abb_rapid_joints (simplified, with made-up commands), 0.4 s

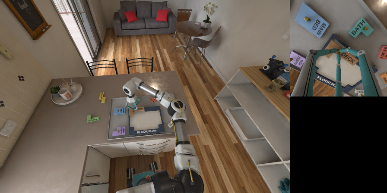R joints 92 18 -85 65 -93 96 -46, 630 -22 68, -1 -2 -100, 5 -100 2, 8, tips 0 -11 199, 8 4 199, -9 5 199. Torso joints 343. Base. Camera 89 -20 960, 59 -12 -80, -20 -98 0
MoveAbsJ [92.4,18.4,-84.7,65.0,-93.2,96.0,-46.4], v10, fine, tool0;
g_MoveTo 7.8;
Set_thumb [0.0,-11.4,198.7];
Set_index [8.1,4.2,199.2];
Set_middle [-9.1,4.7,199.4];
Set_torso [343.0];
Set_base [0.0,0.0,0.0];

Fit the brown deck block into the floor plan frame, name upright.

MoveAbsJ [91.3,18.2,-85.2,64.1,-93.5,95.3,-47.2], v40, fine, tool0;
g_MoveTo 0.0;
Set_thumb [0.0,-2.0,195.6];
Set_index [-4.1,-3.9,194.0];
Set_middle [4.1,-4.1,193.4];
